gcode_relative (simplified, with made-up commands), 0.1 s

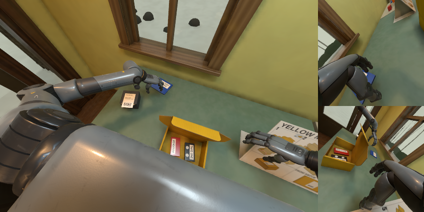R 331 -358 189, 8 12 -99, 49 86 14, 82, tips 17 -2 124, 28 96 124, 6 96 124, -17 96 121. L 519 213 128, 3 -3 -100, -62 79 -4, 70, tips 17 -3 124, 27 -89 124, 6 -90 125, -16 -90 121. Base. Head 21 60. Camera 111 24 694, 47 18 -87, 36 -93 0

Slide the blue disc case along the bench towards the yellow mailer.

T1 G91 G1 X0.0 Y0.0 Z0.0 A0.0 B0.0 C0.0 S82.3
T2 G91 G1 X21.9 Y-0.5 Z-7.9 A0.0 B0.0 C0.0 S88.3
T2 M100 (thumb) 0.0 5.0 0.0
T2 M100 (index) 0.0 -6.0 1.0
T2 M100 (middle) 0.0 -6.0 0.0
T2 M100 (ring) 0.0 -5.0 0.0
M100 (base) -0.1 0.0 0.0
